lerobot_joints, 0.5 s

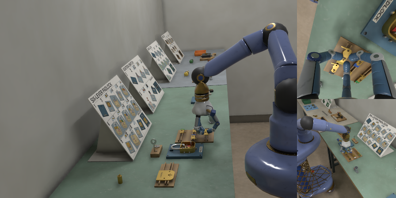R joints -63 -60 -112 111 -67 61 5, 217 -403 31, -1 0 -100, 92 -39 -1, 15, tips 0 -18 132, 12 8 132, -12 8 132. Torso joints 560. Base. Camera 707 1006 617, -18 -95 -27, -97 21 -10
{"j1.pos": -62.7, "j2.pos": -60.1, "j3.pos": -112.1, "j4.pos": 111.1, "j5.pos": -66.6, "j6.pos": 61.5, "j7.pos": 4.7, "grip.pos": 11, "thumb_x.pos": 0.0, "thumb_y.pos": -17.9, "thumb_z.pos": 132.5, "index_x.pos": 12.3, "index_y.pos": 8.1, "index_z.pos": 132.1, "middle_x.pos": -12.3, "middle_y.pos": 7.8, "middle_z.pos": 131.6, "t1.pos": 559.9, "forward.pos": 0.0, "left.pos": 0.0, "turn_left.pos": 0.0}

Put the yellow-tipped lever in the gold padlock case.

{"j1.pos": -72.2, "j2.pos": -57.8, "j3.pos": -110.8, "j4.pos": 112.9, "j5.pos": -63.6, "j6.pos": 63.2, "j7.pos": 14.9, "grip.pos": 9, "thumb_x.pos": 0.0, "thumb_y.pos": -16.3, "thumb_z.pos": 131.8, "index_x.pos": 11.4, "index_y.pos": 6.3, "index_z.pos": 131.3, "middle_x.pos": -11.8, "middle_y.pos": 6.4, "middle_z.pos": 131.2, "t1.pos": 559.9, "forward.pos": 0.1, "left.pos": 0.1, "turn_left.pos": 0.0}
